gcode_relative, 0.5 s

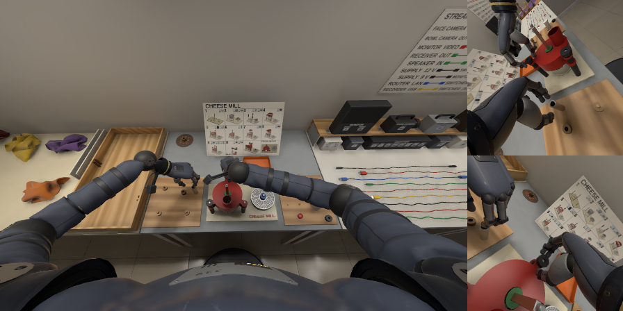R 472 27 987, 0 0 -100, 95 31 0, 32, tips 15 23 124, 24 71 125, 6 70 126, -9 40 60, -22 39 55. L 442 201 963, 0 0 -100, -18 98 0, 29, tips 15 -24 124, 24 -69 125, 7 -69 125, -10 -40 66, -21 -39 60. Base. Head 0 54. Camera 123 0 1625, 58 0 -81, 0 -100 0

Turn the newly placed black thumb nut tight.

T1 G91 G1 X-1.4 Y-0.7 Z0.3 A-0.3 B-0.4 C49.0 S32.4
T1 M100 (ring) -0.3 -0.3 4.1
T1 M100 (little) 0.7 0.0 2.5
T2 G91 G1 X0.0 Y0.0 Z0.0 A0.0 B0.0 C0.0 S29.5
